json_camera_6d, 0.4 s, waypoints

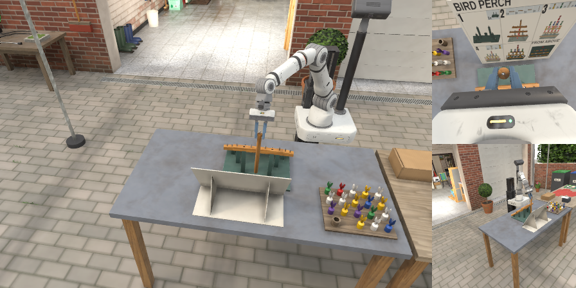R 199 -36 1357, -8 98 19, -99 -10 13, 23. Base. Camera 1126, -1 -78 -62
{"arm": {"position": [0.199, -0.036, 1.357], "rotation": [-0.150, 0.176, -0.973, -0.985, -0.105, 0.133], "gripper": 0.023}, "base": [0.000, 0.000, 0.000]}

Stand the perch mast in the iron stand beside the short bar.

{"arm": {"position": [0.198, -0.027, 1.361], "rotation": [-0.162, 0.176, -0.971, -0.984, -0.104, 0.145], "gripper": 0.013}, "base": [0.000, 0.000, 0.000]}
